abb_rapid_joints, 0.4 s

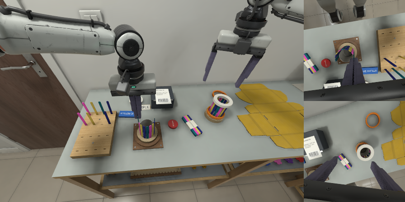R joints 113 51 -100 85 -76 99 -119, 501 -319 1047, 0 0 -100, -45 -89 0, 108. L joints 111 14 -106 94 111 -78 -107, 430 16 966, -1 0 -100, 4 100 0, 1. Torso joints 350. Base. Camera 150 -9 1321, 69 -7 -72, -11 -99 0
T_ROB_R: MoveAbsJ [113.0,50.7,-100.2,85.1,-76.2,99.2,-118.9], vmax, fine, tool0;
T_ROB_R: g_MoveTo 107.6;
T_ROB_L: MoveAbsJ [111.1,13.8,-106.5,93.8,110.5,-78.1,-107.4], vmax, fine, tool0;
T_ROB_L: g_MoveTo 1.0;
Set_torso [350.1];
Set_base [0.0,0.0,0.0];

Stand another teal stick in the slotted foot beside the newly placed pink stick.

T_ROB_L: MoveAbsJ [110.2,13.8,-107.0,94.3,109.6,-77.2,-106.9], vmax, fine, tool0;
T_ROB_L: g_MoveTo 0.0;
Set_base [-0.2,0.0,0.0];
